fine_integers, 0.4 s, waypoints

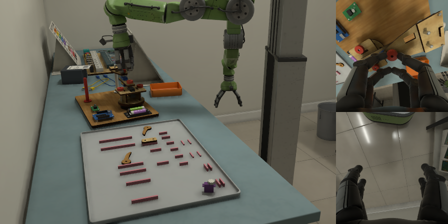R 71 -458 598, 0 0 -100, 99 13 0, 126, tips 18 -74 147, 18 74 147, -18 74 147, -18 -74 147. L 552 135 973, -11 0 -99, -4 -100 0, 18, tips 19 17 146, 18 -17 146, -18 -7 143, -18 6 142. Base. Camera 270 1523 1314, 8 -93 -36, -100 -7 -3
7069,-45839,59767,-20694,-23616,-35,12610,1842,-7387,14666,1842,7370,14671,-1842,7370,14671,-1842,-7369,14672,55174,13461,97259,31351,-655,-1651,1787,1885,1667,14637,1842,-1720,14635,-1842,-683,14262,-1842,593,14226,0,0,0

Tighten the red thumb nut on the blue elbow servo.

7090,-45835,59804,-20693,-23619,-21,12610,1842,-7381,14668,1842,7362,14675,-1842,7362,14675,-1842,-7362,14674,55238,13820,97213,31211,-3951,-1687,1563,1893,1774,14638,1842,-1825,14638,-1842,-792,14265,-1842,693,14228,6,-7,-2
